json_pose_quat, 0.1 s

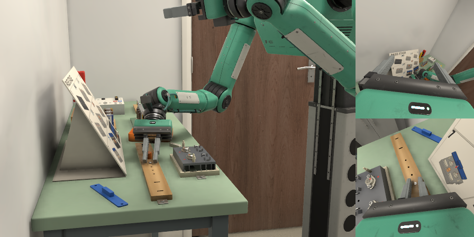R 620 11 28, 38 63 -67, 85 -52 0, 18. L 611 223 432, 34 -94 -7, -92 -35 18, 110. Base. Camera 1067 1077 388, -44 -87 -21, -89 45 -1
{"right": {"position": [0.620, 0.011, 0.028], "rotation": [0.199, -0.797, -0.448, -0.352], "gripper": 0.018}, "left": {"position": [0.611, 0.223, 0.432], "rotation": [0.441, 0.635, -0.363, 0.520], "gripper": 0.110}, "base": [0.000, 0.000, 0.000]}

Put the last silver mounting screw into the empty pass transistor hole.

{"right": {"position": [0.621, 0.011, 0.028], "rotation": [0.199, -0.798, -0.447, -0.352], "gripper": 0.008}}
